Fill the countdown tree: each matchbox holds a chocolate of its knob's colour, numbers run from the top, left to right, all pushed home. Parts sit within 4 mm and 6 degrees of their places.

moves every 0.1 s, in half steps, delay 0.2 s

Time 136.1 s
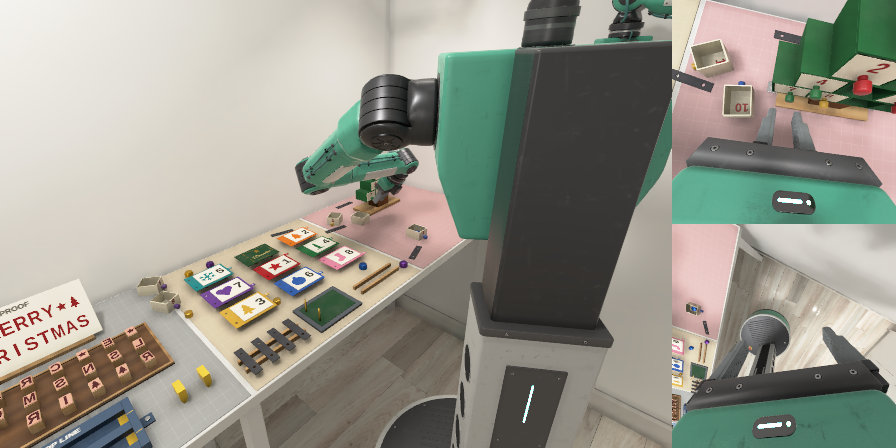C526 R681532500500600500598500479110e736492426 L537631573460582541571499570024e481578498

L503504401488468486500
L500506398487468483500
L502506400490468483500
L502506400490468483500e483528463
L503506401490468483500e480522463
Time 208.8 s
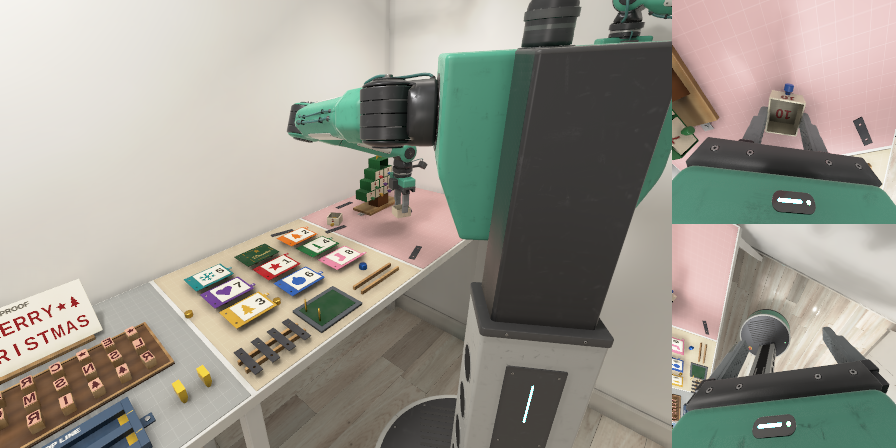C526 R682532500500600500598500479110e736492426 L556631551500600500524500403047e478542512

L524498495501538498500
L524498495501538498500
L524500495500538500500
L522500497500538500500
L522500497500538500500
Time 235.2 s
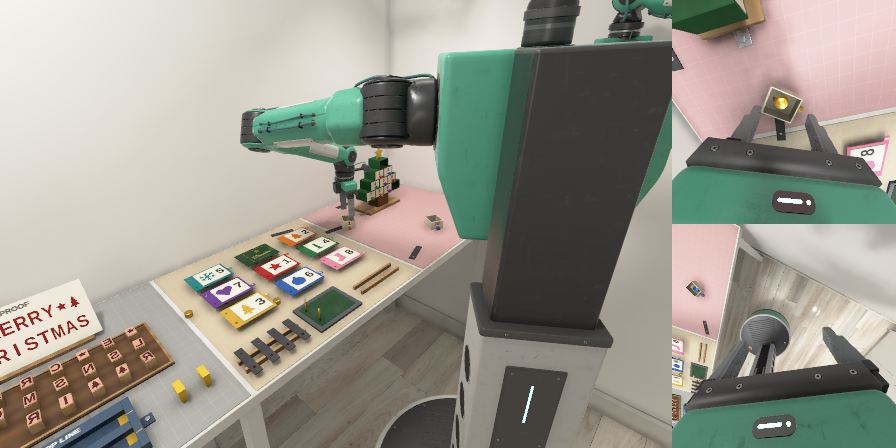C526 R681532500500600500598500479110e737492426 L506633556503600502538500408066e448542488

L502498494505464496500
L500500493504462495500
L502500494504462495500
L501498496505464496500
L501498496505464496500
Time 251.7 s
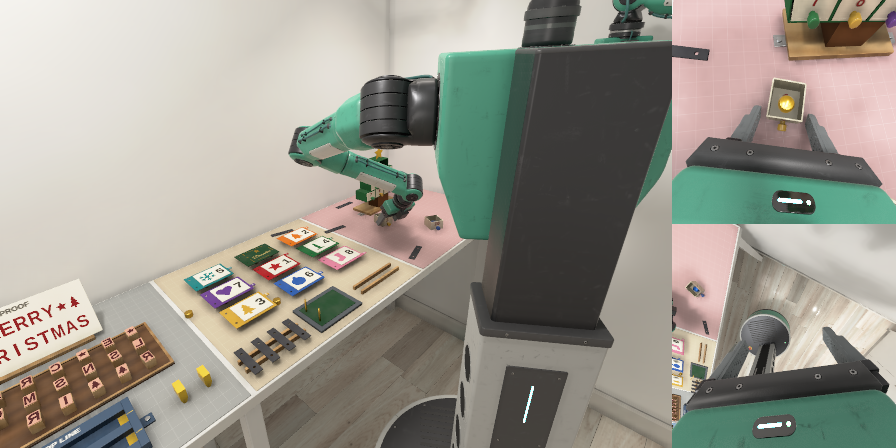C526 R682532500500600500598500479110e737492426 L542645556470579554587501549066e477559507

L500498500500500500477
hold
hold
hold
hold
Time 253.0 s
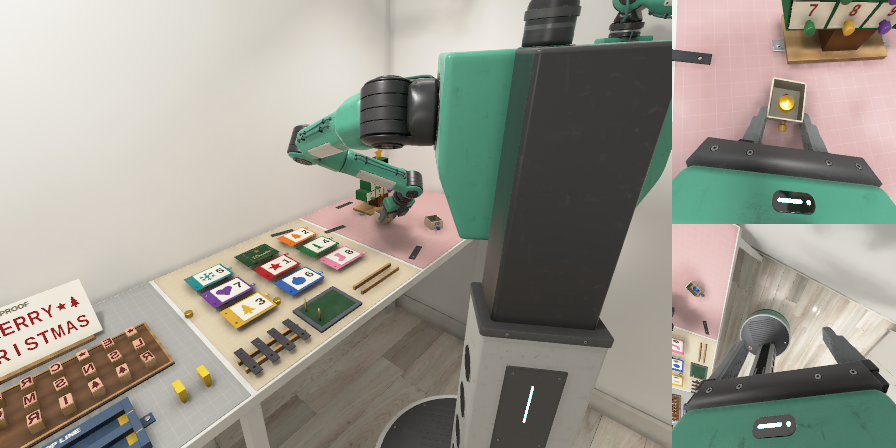C526 R682532500500600500598500479110e737492426 L542638556470579554587500548047e475556507

L532418541500488500500e536470529
L542426551500484500500e554476535
L547428554502484501500e561476535
L546428556502484501500
L543430556500484500500
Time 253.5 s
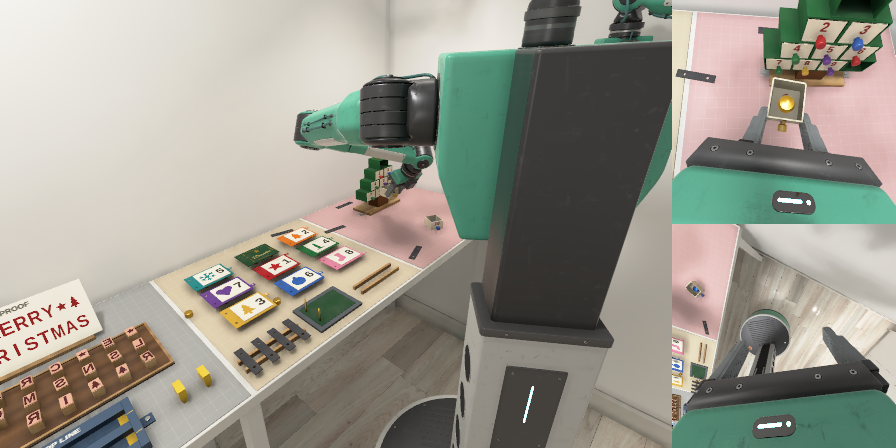C526 R682532500500600500598500479110e737492426 L550618565465579550582500557047e481548512

L532436558500484500500
L517446557500486500500
L498468546503490500500
L483486530503492500500e509490504
L483496513
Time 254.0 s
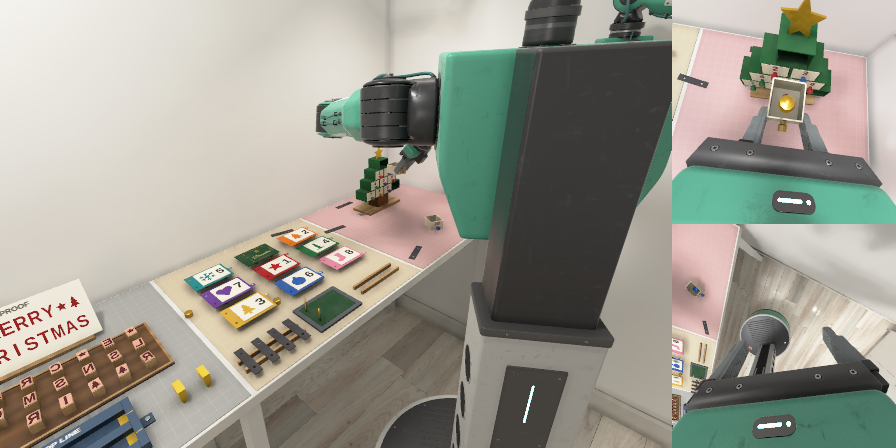C526 R682532500500600500598500479110e737492426 L559601581458579545573500568047e496543519

hold
hold
hold
L491498506498502499500
L482498511496502499500
L475498517
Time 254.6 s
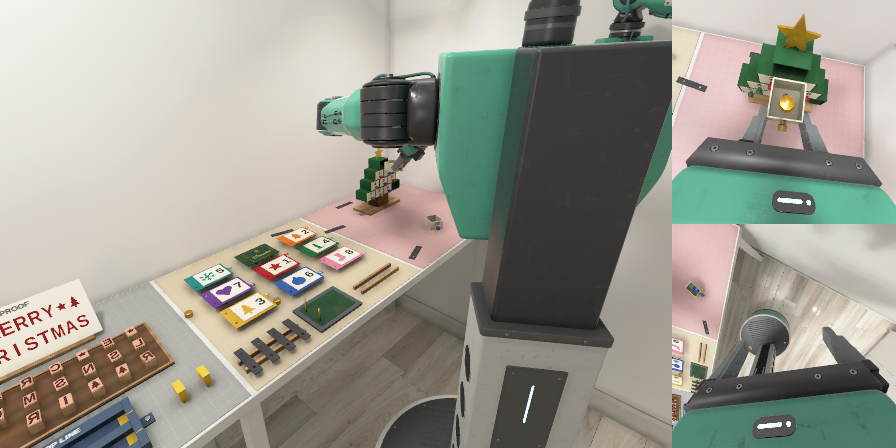C526 R682532500500600500598500479110e737492426 L557601584457579544572500570047e496541519

L476498519500502500500
L485498514
hold
hold
hold
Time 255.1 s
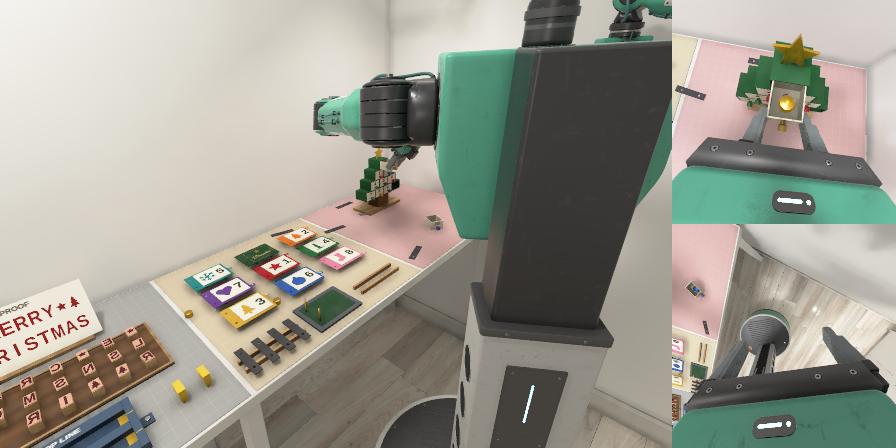C526 R682532500500600500598500479110e737492426 L552601589458580544573501569047e495541519

L485498511
L472498524
L472498524
L481500516500500500510
L491498506500500500508
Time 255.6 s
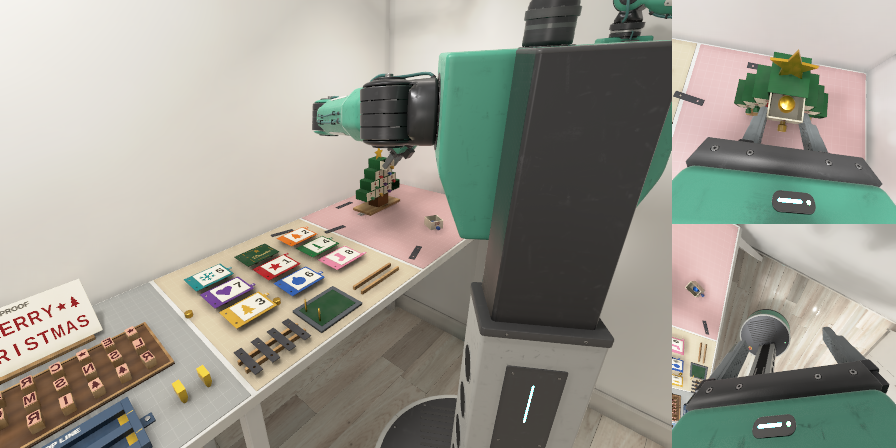C526 R682532500500600500598500479110e737492426 L548601593458580544573501569047e493541518

hold
L500498497
L502500494
L522502474503500500500e514500505
L540506455503498500500e516500505
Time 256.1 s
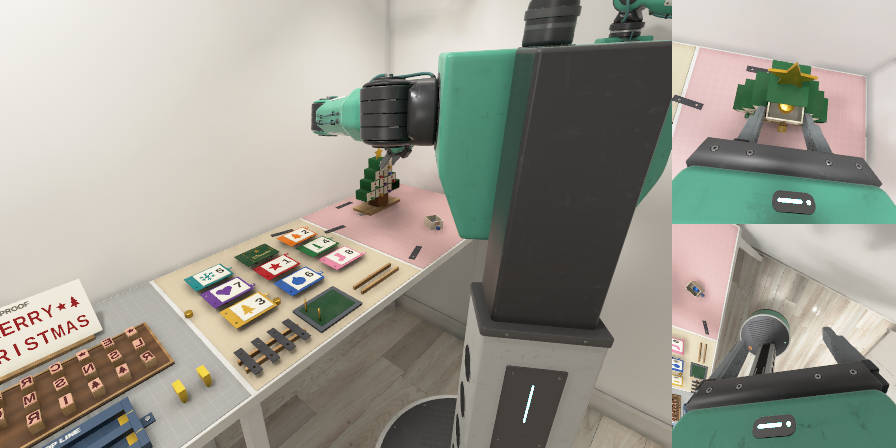C526 R682532500500600500598500479110e737492426 L547601594458580543573501569055e493541518

L530502465e515506503
L509500487e509506502
hold
L498500499501500498469
L498498499
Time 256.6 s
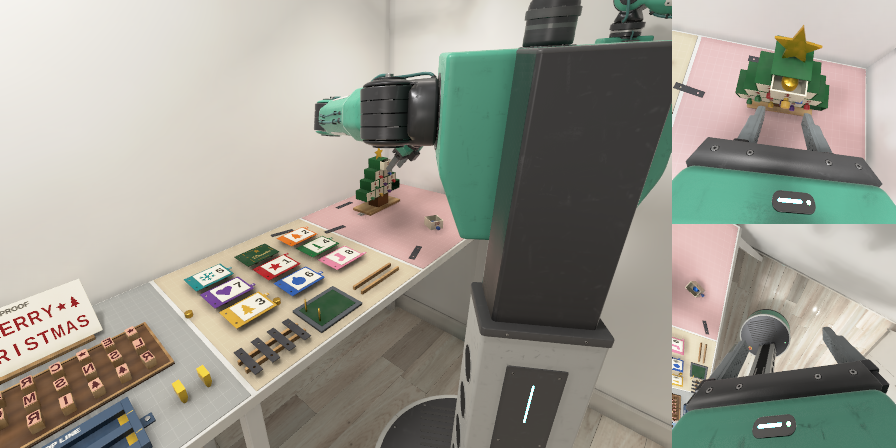C526 R682532500500600500598500479110e737492426 L553602588458579544572500569055e495541519

hold
hold
L496498499
L486498509
L476500522
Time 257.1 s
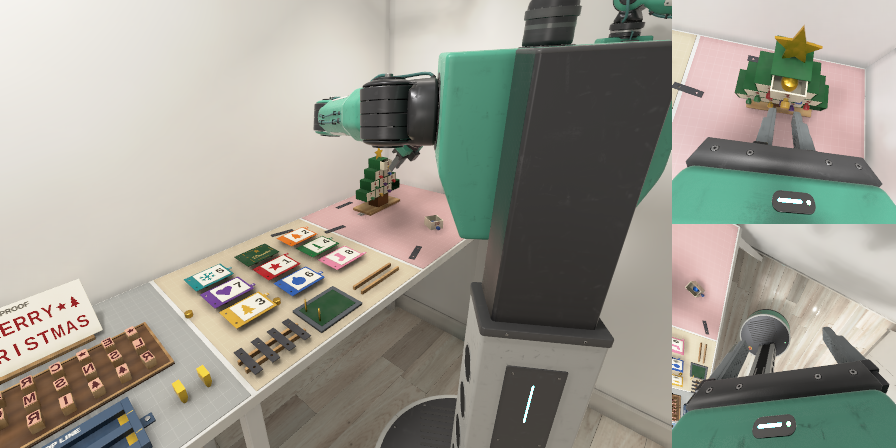C526 R682532500500600500598500479110e737492426 L553602588458579545572499569024e495541519

L472500524
L476498519
L481498516
L485498514
L490498507
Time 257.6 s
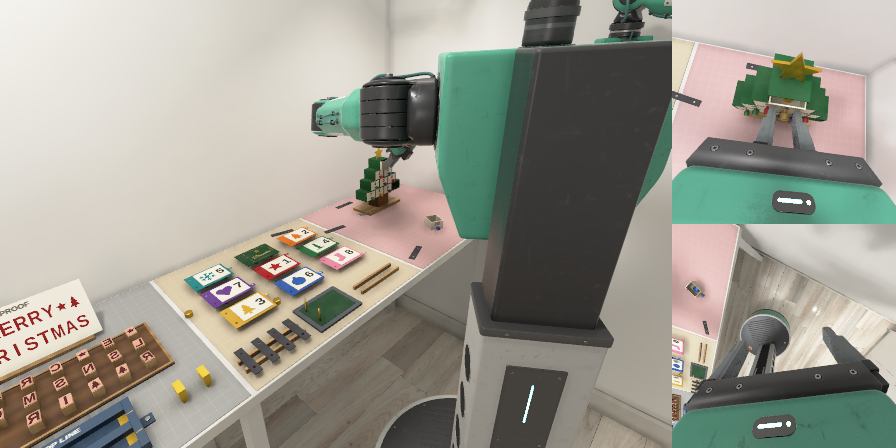C526 R682532500500600500598500479110e737492426 L547602593458579544572499569024e493541518

hold
hold
hold
L508498489
L522500474
L543506452498504499500e518504506
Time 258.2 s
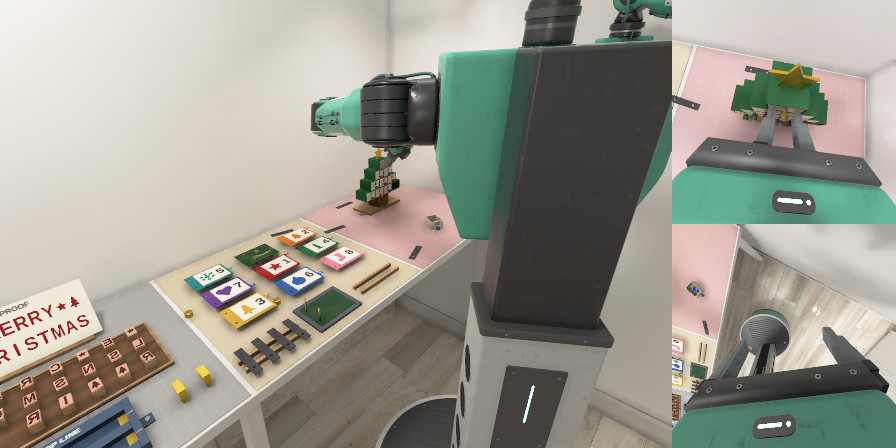C526 R682532499500600500598500479110e737492426 L546602595458579544572499569024e493541518

L556512434498506499540e516504505
L558526424497514498540
L554544423495522496539
L551552424495524496500
L551552424495524496500
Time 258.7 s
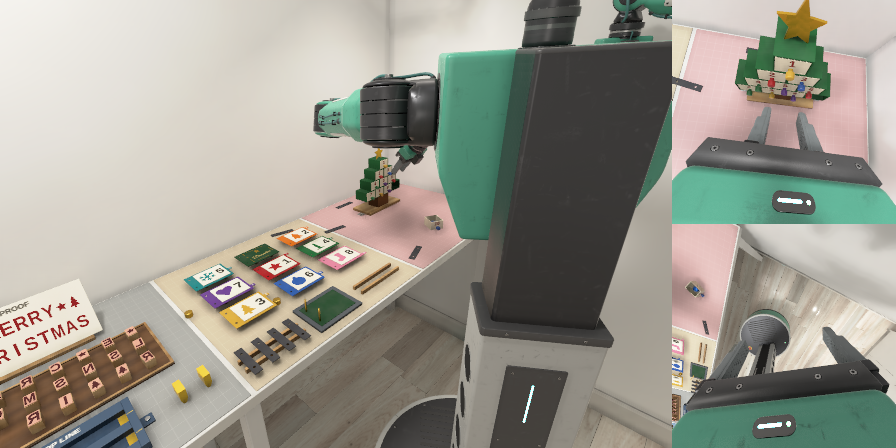C526 R682532500500600500598500479110e737492426 L558605581462580546576499565049e495543519

L552552422495526496500e514526498
L552550422494526498500
L552552422492524497500
L551552424492524497500
L550550425494524498500e524530498
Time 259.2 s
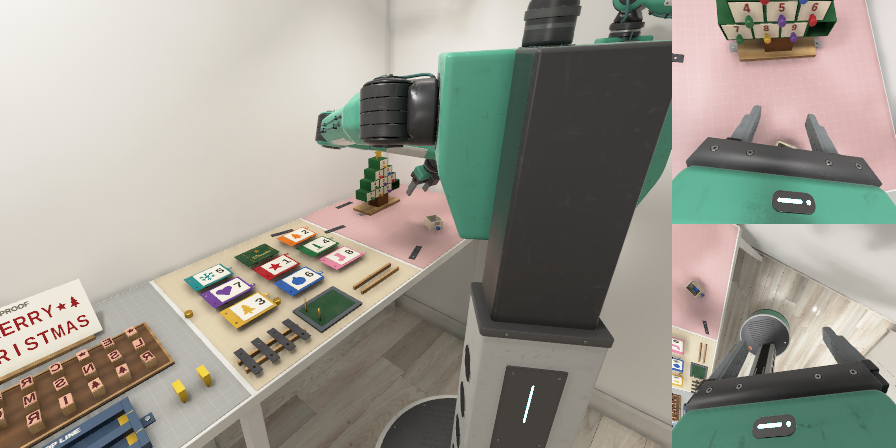C526 R682532500500600500598500479110e737492426 L572620560475583550589500545066e497551518

L547546430495524496500e527528497
L534534448497518498500e520522497
L522522464497510498500e516514499
L509510482498504499500e510506500
Le503504500
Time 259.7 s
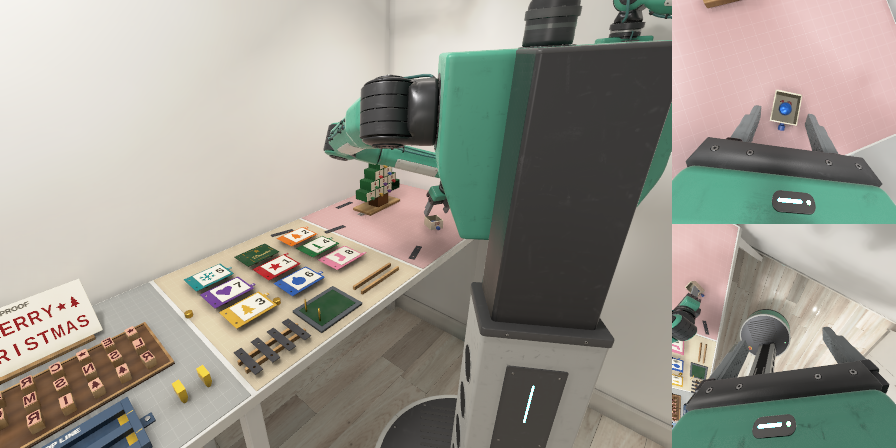C526 R682532500500600500598500479110e737492426 L585633542487586549597500525066e503559517

hold
hold
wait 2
L497498500
hold
L497498500
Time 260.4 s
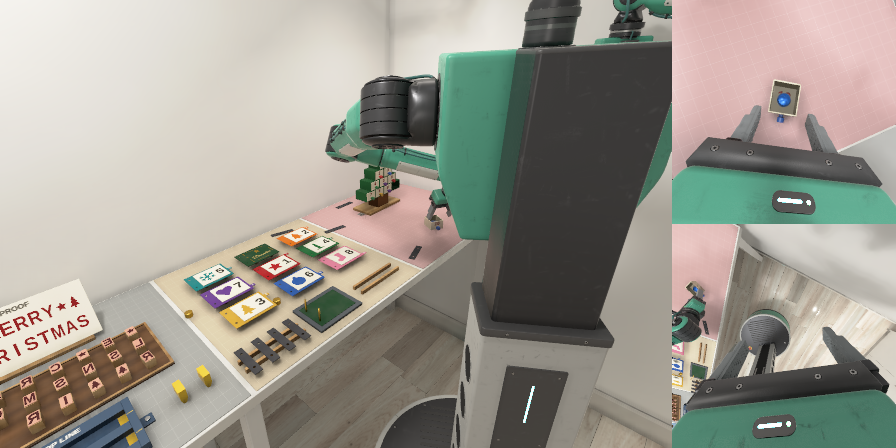C526 R682532500500600500598500479110e737492426 L587635540488586549597500524066e503560516

hold
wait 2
L497512500
L496526505499502502500
L495538506
L497542508
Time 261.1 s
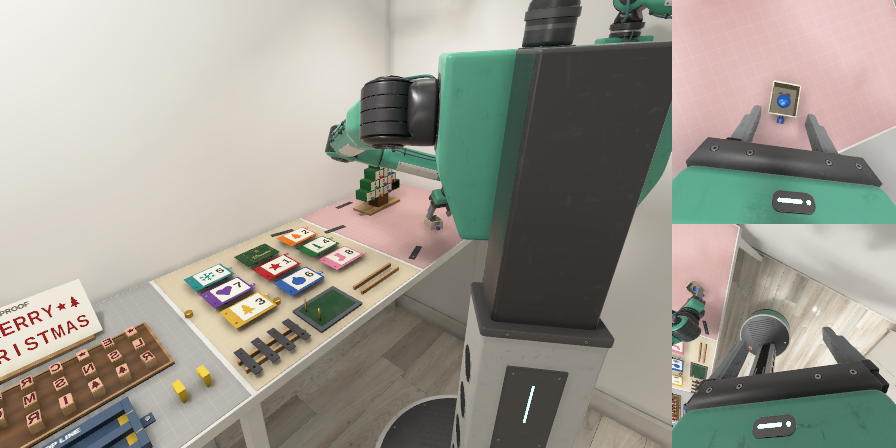C526 R682532500500600500598500479110e737492426 L586635540488586549597500524066e503560516

L496532505
L498520503
L497508500
hold
L496498499500500500477
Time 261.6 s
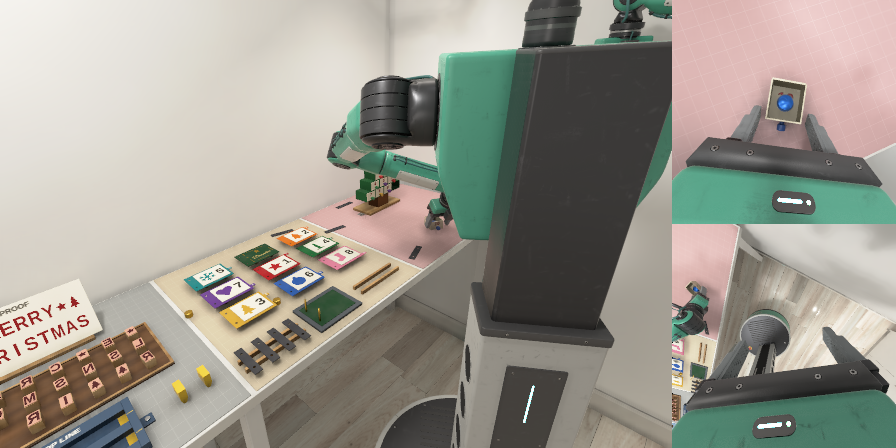C526 R682532500500600500598500479110e737492426 L586645542488587548597501523066e505565515

hold
L498498499
hold
hold
hold
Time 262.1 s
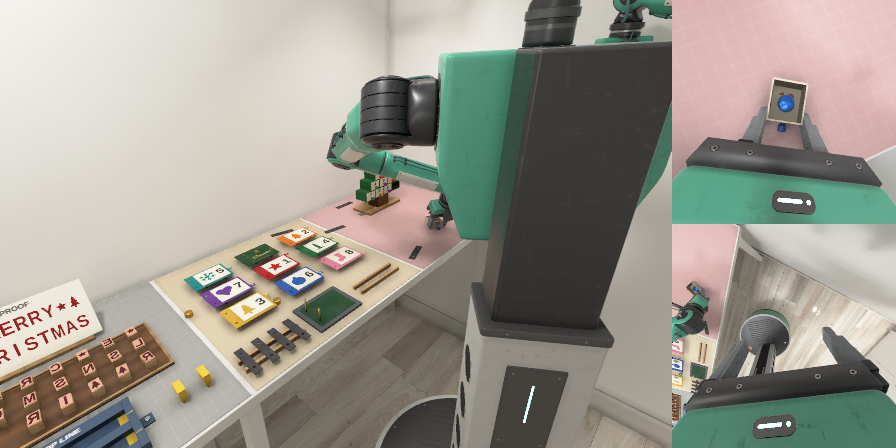C526 R682532500500600500598500479110e737492426 L586645542488587548597501523047e505565515

L498484499e499488504
L498466499501500498500e497478508
L496440505501498498500e490468510
L495426514e487464511
L491440543500490500500e497468510
L484468573500480500500e507480508
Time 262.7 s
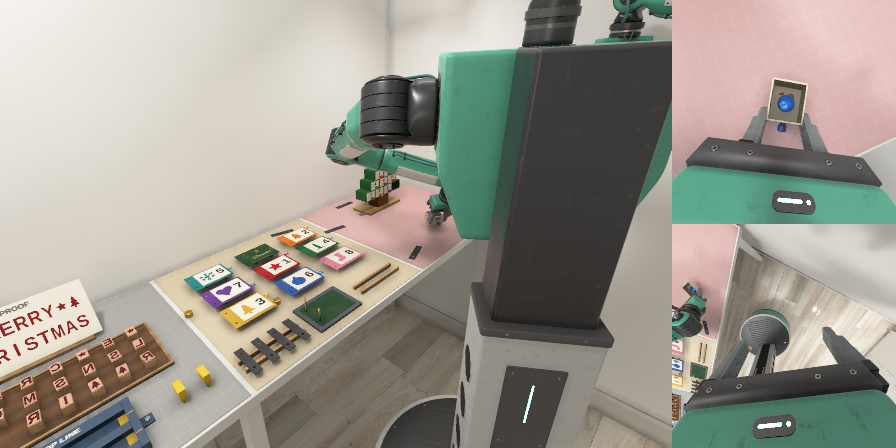C526 R682532500500600500598500479110e737492426 L585636543488587549597500524047e502558517

L481486590500474500500e515492506
L478494598500474500500e522496507
L479498599500474500500e530498507
L479498596503474500500e540502507
L479498596503472500500e545502506
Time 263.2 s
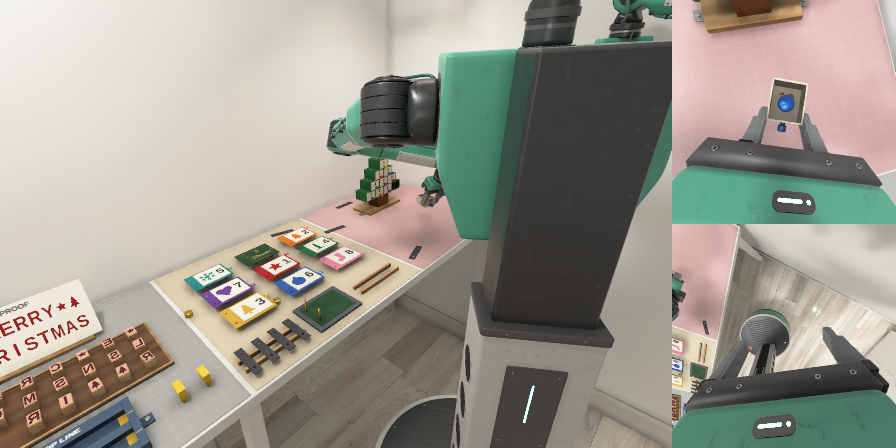C526 R682532500500600500598500479110e737492426 L581629565479587545590500543047e507555519

L477498595502474501500e552500506
L472498591500474500500e552500504
L467498582501476498500
L467498558503482500500
L472498531502490501500
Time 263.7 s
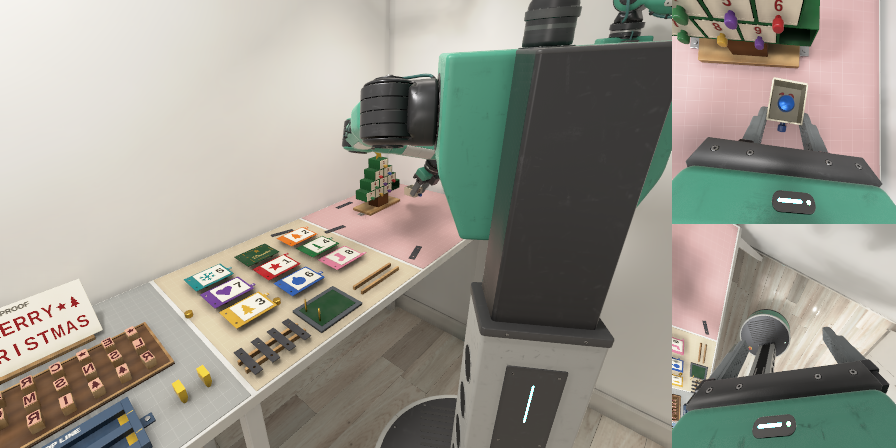C526 R682532500500600500598500479110e737492426 L576629589469587538578501562047e517555520

L485498511502496501500
hold
hold
hold
L491498506498498499500
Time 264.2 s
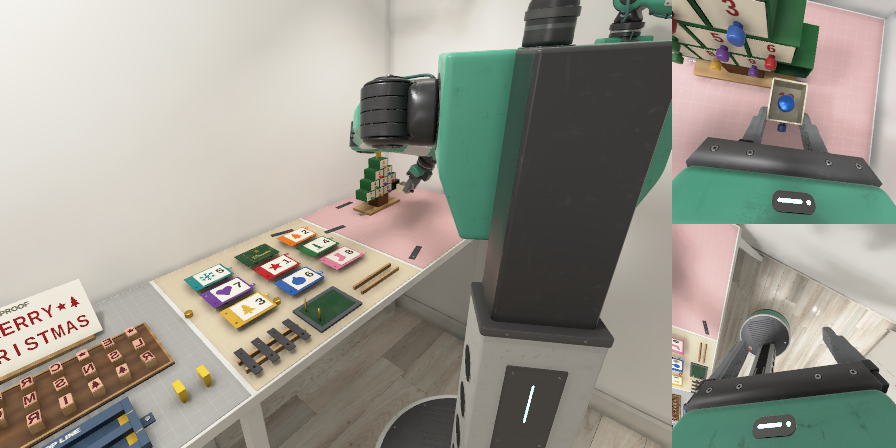C526 R682532499500600500598500479110e737492426 L571629598465586536572500569047e521555520

L485496514498498496500
L479496519
L476498519
L485498511500500500500
L493498502
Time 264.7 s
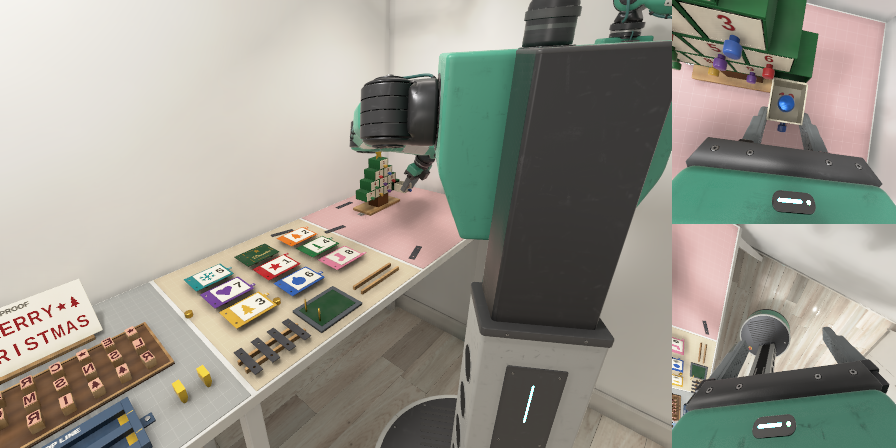C526 R682532500500600500598500479110e737492426 L568629602466587535571499570047e521555520

hold
hold
hold
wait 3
L485498511
L472498521
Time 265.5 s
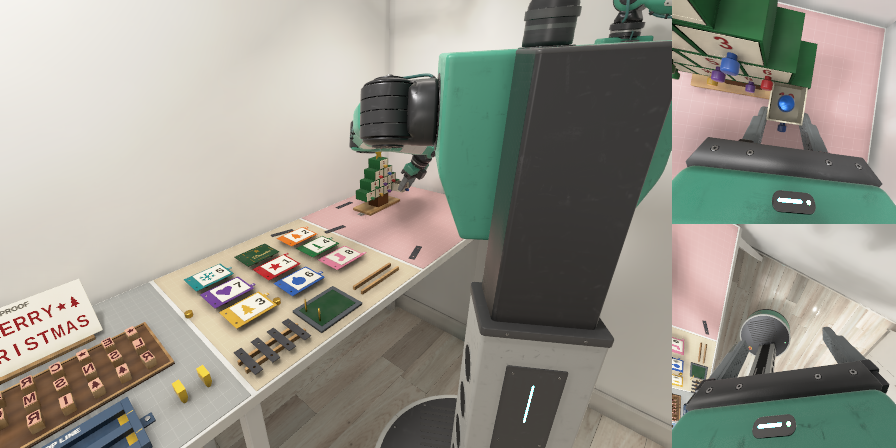C526 R682532500500600500598500479110e737492426 L567629603466587535571500570047e521555520

L472498521
L479498515500500500510
L490498507500500500508
hold
hold
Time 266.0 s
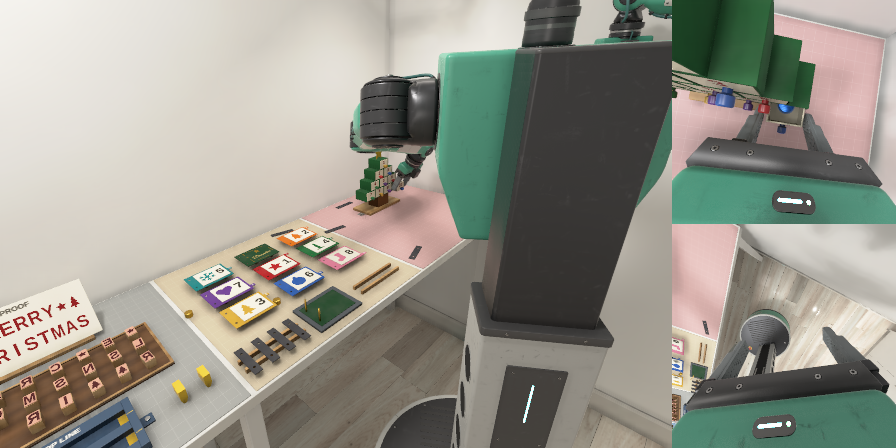C526 R682532500500600500598500479110e737492426 L562629608466588535571500570055e521555520

L502498494502500501500
L522502474508500509500e513500499
L540506455517500515500e518504499
L532502464515500511500
L511498485505500504500
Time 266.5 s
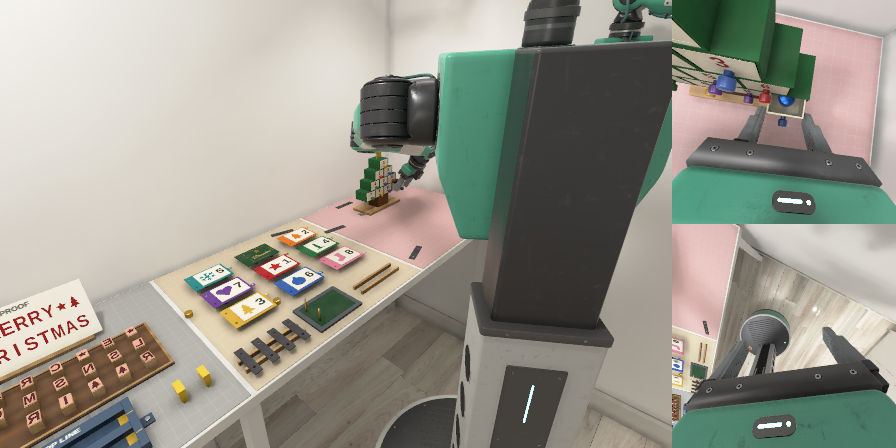C526 R682532500500600500598500479110e737492426 L565630604463584538571500570055e522555520

hold
L497500500500500500469
hold
hold
L498496496
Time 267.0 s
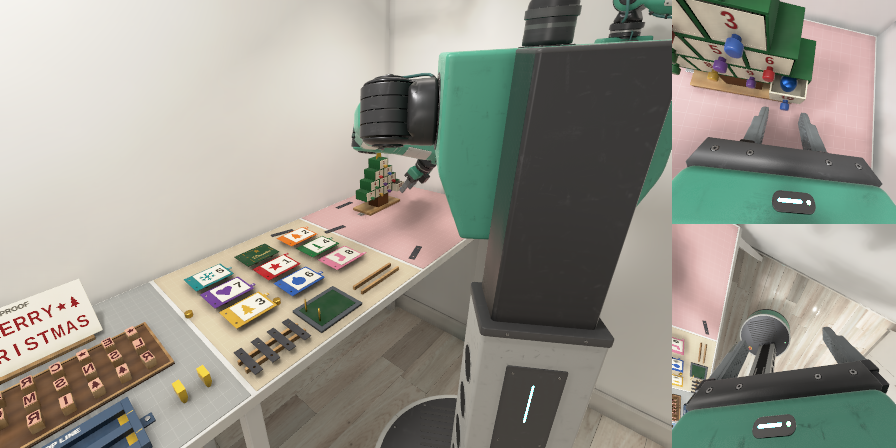C526 R682532500500600500598500479110e737492426 L568630602460581542571499570024e523556520

L496496499
L485498511
L475500521
L473500523
L475498521
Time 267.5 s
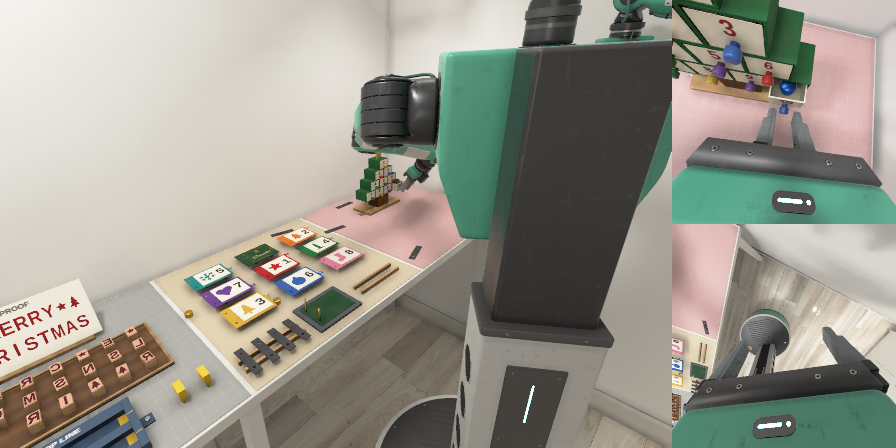C526 R682532500500600500598500479110e737492426 L566630604460581542571499570024e523556520

L478498516
L482498511
L490498507
hold
hold
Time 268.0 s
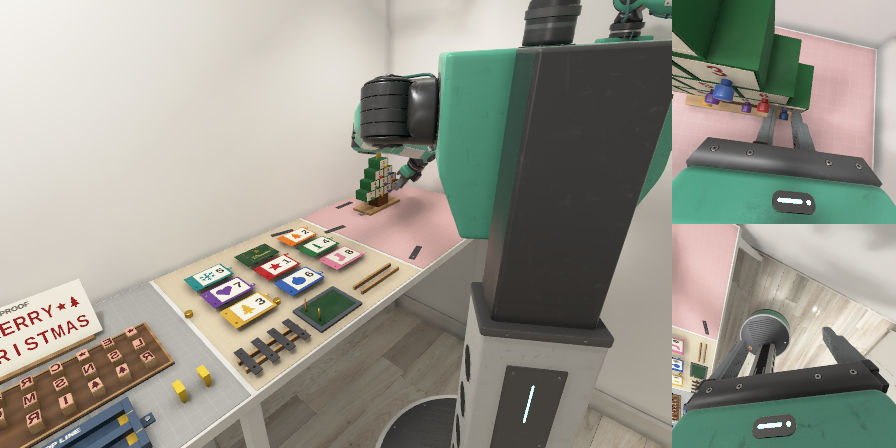C526 R682532500500600500598500479110e737492426 L561630609460581542571499570024e523556520

L497498498
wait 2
L508498486
L523496472
L543486455502500501500e508492503
L555472441504500505540
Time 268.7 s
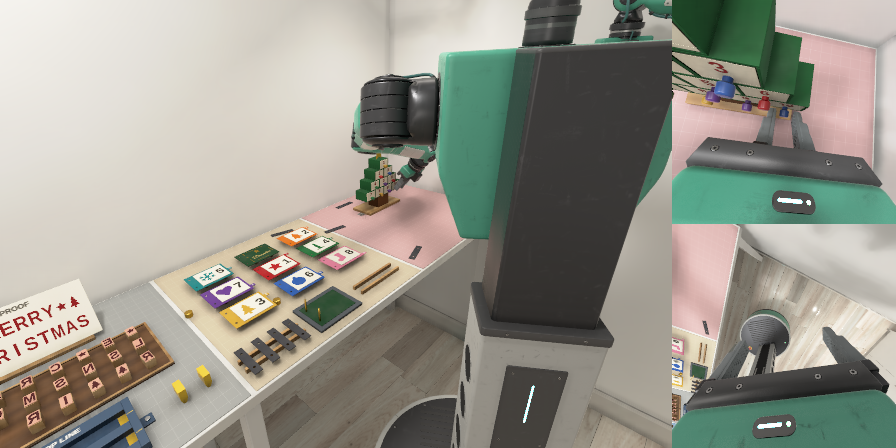C526 R682532500500600500598500479110e737492426 L563630606460581542571499570024e522556520

L555446441508500509540
L549426447513498512540
L546420452514498515522
L543424455514500515500e530468507
L530440465512500511500e525472506
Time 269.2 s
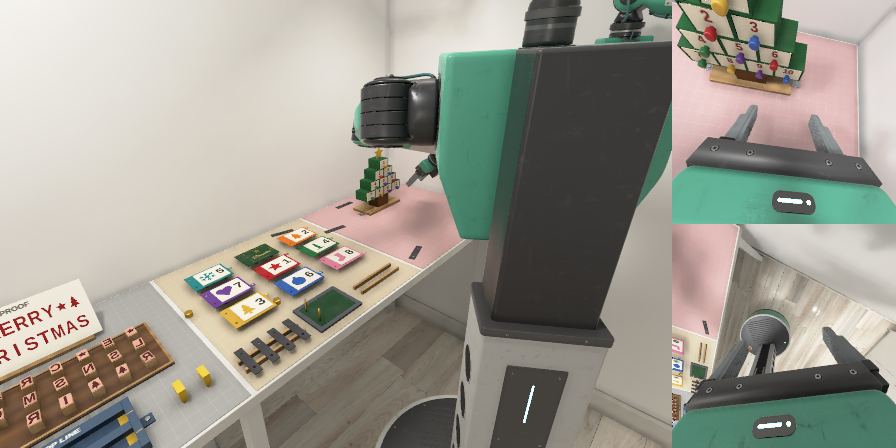C526 R682532499500600500598500479110e737492426 L578616592452573549571500570080e524550522

L518460479507500508500
L507482488
hold
hold
hold
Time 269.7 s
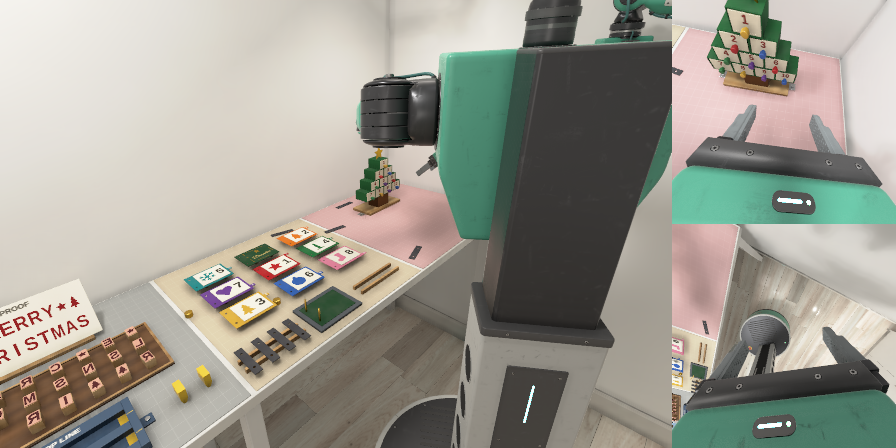C526 R682532500500600500598500479110e737492426 L583607586448567553572500570080e527546523

L498498499
hold
hold
hold
hold
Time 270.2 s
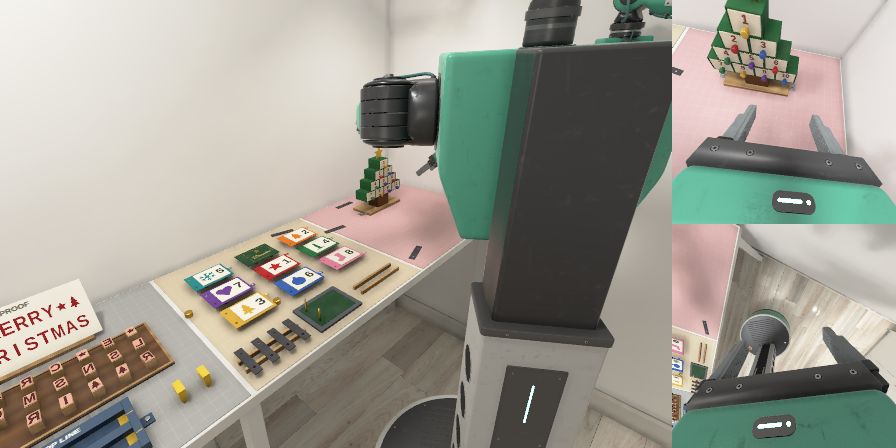C526 R682532500500600500598500479110e737492426 L583607586448567553571500570080e527546523

hold
hold
hold
